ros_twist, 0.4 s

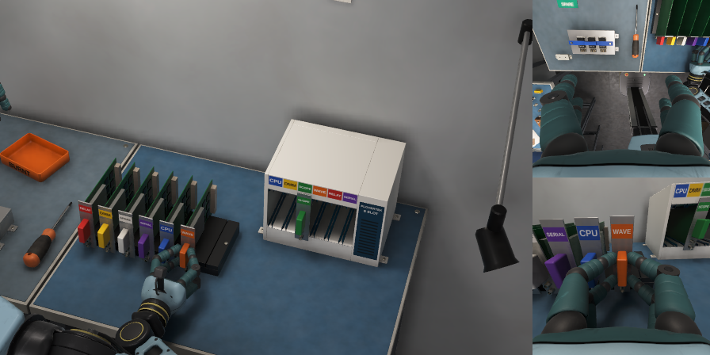R 561 -184 946, 100 0 0, 0 -100 -3, 10, tips 19 -12 131, 19 15 132, -19 15 131, -19 -12 132. L 516 197 1267, 0 0 -100, 0 -100 0, 112, tips 19 66 131, 19 -66 131, -19 -66 131, -19 66 131. Base. Camera -525 -669 2197, 72 21 -66, 30 -95 2

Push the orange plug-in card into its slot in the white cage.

right_twist: {linear: {x: 0.001, y: 0.000, z: 0.014}, angular: {x: 0.00, y: 0.00, z: 0.00}}
right_gripper: {position: 0.000}
right_thumb: {thumb_x: 0.000, thumb_y: 0.095, thumb_z: -0.082}
right_index: {index_x: 0.000, index_y: -0.122, index_z: -0.141}
right_middle: {middle_x: 0.000, middle_y: -0.125, middle_z: -0.135}
right_ring: {ring_x: 0.000, ring_y: 0.122, ring_z: -0.137}
left_twist: {linear: {x: 0.000, y: 0.000, z: 0.000}, angular: {x: 0.00, y: 0.00, z: 0.00}}
left_gripper: {position: 0.112}
left_thumb: {thumb_x: 0.000, thumb_y: 0.000, thumb_z: 0.000}
left_index: {index_x: 0.000, index_y: 0.000, index_z: 0.000}
left_middle: {middle_x: 0.000, middle_y: 0.000, middle_z: 0.000}
left_ring: {ring_x: 0.000, ring_y: 0.000, ring_z: 0.000}
cmd_vel: {linear: {x: 0.000, y: 0.000}, angular: {z: 0.000}}
